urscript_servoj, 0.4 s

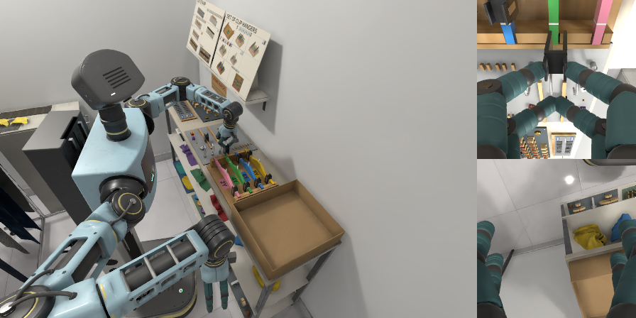R joints 47 117 -39 136 -69 85 117, 290 -375 214, 0 0 -100, 0 100 0, 112, tips 19 -66 131, 19 66 131, -19 66 131, -19 -66 131. L joints 87 59 -88 110 -97 104 -114, 433 290 142, -8 25 -96, -96 -27 0, 13, tips 19 13 129, 19 -16 131, -19 -5 126, -19 4 126. Torso joints 683. Base. Camera 260 -618 874, 20 71 -67, 98 -20 7
servoj([0.8235, 2.0423, -0.6757, 2.3817, -1.2089, 1.4807, 2.0389]) # right
rq_move(0) # right
set_thumb([0.019, -0.066, 0.131]) # right
set_index([0.019, 0.066, 0.131]) # right
set_middle([-0.019, 0.066, 0.131]) # right
set_ring([-0.019, -0.066, 0.131]) # right
servoj([1.5264, 1.0250, -1.5417, 1.9270, -1.6990, 1.8180, -1.9814]) # left
rq_move(225) # left
set_thumb([0.019, 0.013, 0.129]) # left
set_index([0.019, -0.016, 0.131]) # left
set_middle([-0.019, -0.005, 0.126]) # left
set_ring([-0.019, 0.004, 0.126]) # left
set_torso([0.683])
set_base([0.000, 0.000, 0.0000])

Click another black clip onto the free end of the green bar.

servoj([0.8253, 2.0441, -0.6767, 2.3819, -1.2065, 1.4804, 2.0371]) # right
servoj([1.5145, 0.9308, -1.5801, 1.8743, -1.7121, 1.7733, -1.9336]) # left
rq_move(255) # left
set_thumb([0.019, -0.024, 0.100]) # left
set_index([0.019, 0.036, 0.072]) # left
set_middle([-0.019, 0.036, 0.081]) # left
set_ring([-0.019, -0.036, 0.080]) # left
set_base([0.000, 0.000, 0.0001])
